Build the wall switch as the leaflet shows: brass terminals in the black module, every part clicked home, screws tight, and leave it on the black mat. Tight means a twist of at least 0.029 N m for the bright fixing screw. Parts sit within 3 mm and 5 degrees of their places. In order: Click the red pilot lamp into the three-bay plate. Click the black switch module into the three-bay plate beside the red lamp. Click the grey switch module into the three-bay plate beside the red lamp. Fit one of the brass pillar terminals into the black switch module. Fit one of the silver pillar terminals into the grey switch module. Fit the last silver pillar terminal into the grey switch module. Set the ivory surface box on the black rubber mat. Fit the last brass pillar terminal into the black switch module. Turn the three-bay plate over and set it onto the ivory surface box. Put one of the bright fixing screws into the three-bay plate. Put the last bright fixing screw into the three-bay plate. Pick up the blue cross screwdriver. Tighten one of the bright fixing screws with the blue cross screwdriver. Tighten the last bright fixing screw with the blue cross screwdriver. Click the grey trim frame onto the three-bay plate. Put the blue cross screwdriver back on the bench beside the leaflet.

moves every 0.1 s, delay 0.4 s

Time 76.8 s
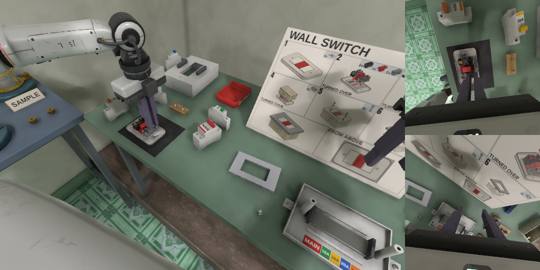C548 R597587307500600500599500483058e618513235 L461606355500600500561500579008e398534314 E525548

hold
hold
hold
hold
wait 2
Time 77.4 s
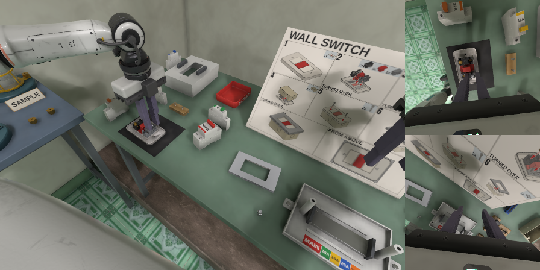C548 R597587307500600500599500483058e618513235 L461606355500600500561500579018e398534314 E525548

L500494500
L500489501500500500481
L500491501
L500497500
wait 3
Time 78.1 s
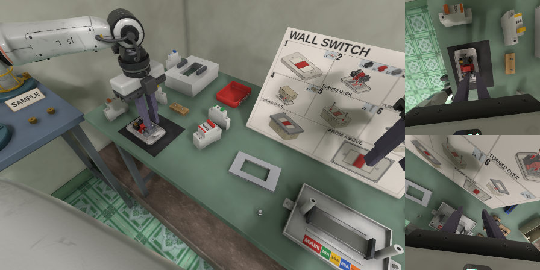C548 R597587307500600500599500483058e618513235 L461603355500600500561500579018e398534314 E525548

L500501500
L500504500
L500508500
L500510500
L500511500
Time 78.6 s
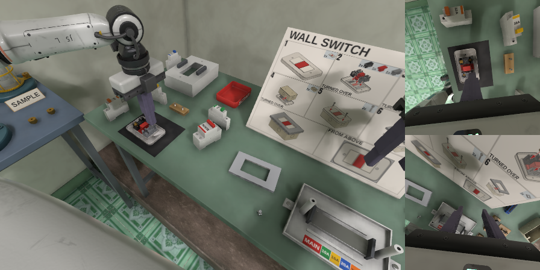C548 R597587307500600500599500483058e618513235 L461603355500600500561500579000e398534314 E525548

L499515500
L499517500
hold
hold
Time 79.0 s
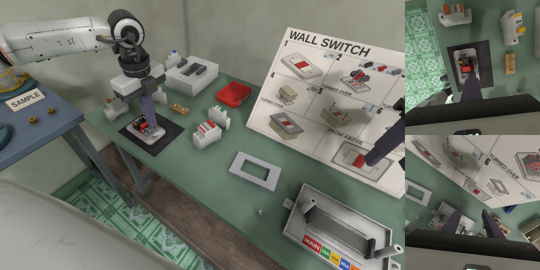C548 R597587307500600500599500483058e618513235 L461605355500600501561499579000e398534315 E525548

L499510500
L499505500
L499503500
hold
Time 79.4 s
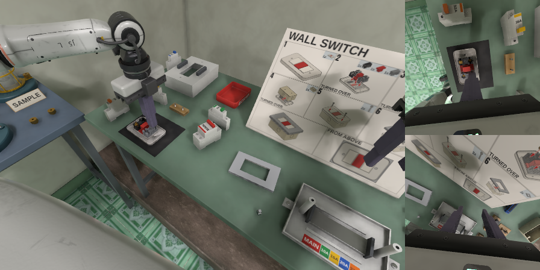C548 R597587307500600501599500483058e618513236 L461605356500600501561499579000e398535315 E525548

hold
hold
R500498486 L500488500
R501497471 L501473499500500500527e501488500
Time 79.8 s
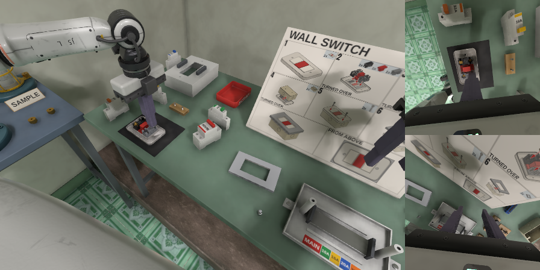C548 R597587307500600500599500483058e618513235 L461605355500600500561500579000e398534314 E525548

R502495457 L508461492
R502493448 L516461485
R502493443 L529476474
R502493442 L541492464
R502494446 L546500460
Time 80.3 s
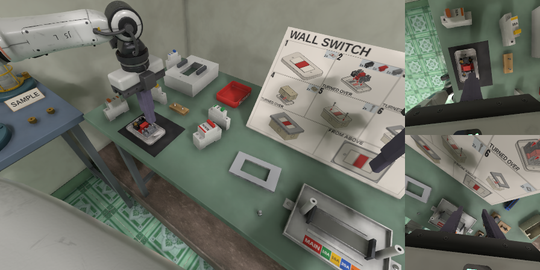C548 R598586298500600501599500484058e623513224 L461597354500600500561500579000e398531314 E525548

R501494451 L546501460e533493516
R501495461 L546501460e536490515
R501497471 L546500459
R501498484 L546500459
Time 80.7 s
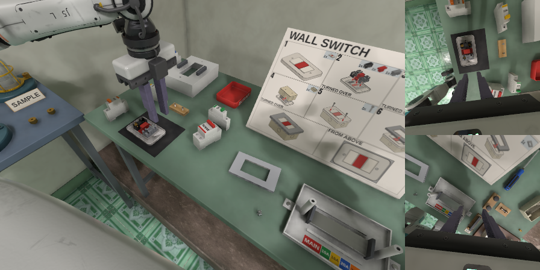C548 R599583271500600501599500483058e628517201 L478589340500600501561500579027e406528319 E525548

R500499495 L546500460
R500500500499499500500 L546501460
L546501460499500500500
R500501500 L546500460e556492499
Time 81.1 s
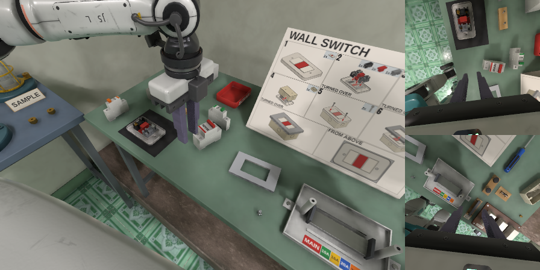C548 R599581259500600501599500483058e628522189 L499589322500600501561500579027e424524326 E525548

L545503461
L538516467
L528529475
L515533487
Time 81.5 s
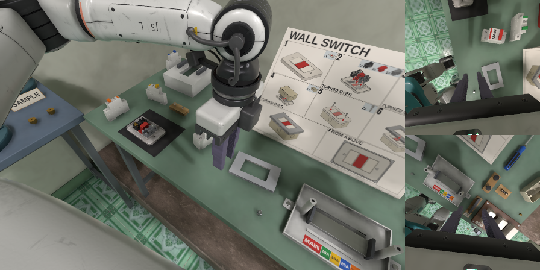C548 R599581258500600500599500484058e628522190 L516589306499600500561500579027e448521327 E525548

L505530496
L500518500
L499506501
hold
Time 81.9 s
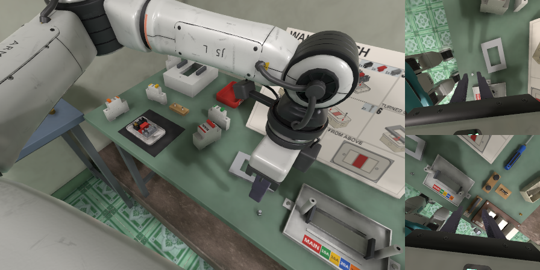C548 R599581258500600500599500484058e628522190 L531597293499600500561501579027e464525325 E525548

hold
hold
hold
hold
